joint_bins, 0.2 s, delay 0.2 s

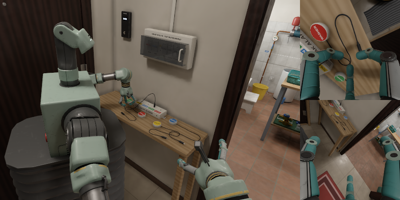R joints -9 64 46 115 -91 99 -160, 373 -382 1135, 50 73 -46, 85 -52 8, 142, tips 0 -82 147, 71 41 147, -71 41 147. L joints 20 67 -14 104 109 -120 84, 409 493 886, 8 1 -100, -91 -41 -8, 32, tips 0 24 133, 21 -12 133, -21 -12 132. Torso joints 381. Base. Camera -2 -707 1569, 40 80 -45, 91 -41 7

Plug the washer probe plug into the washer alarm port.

128 128 128 128 128 128 128 255 128 128 128 128 128 128 128 128 128 127 129 128 129 128 129 127 58 128 128 128 128 128 128 128 128 128 128 128 128 128
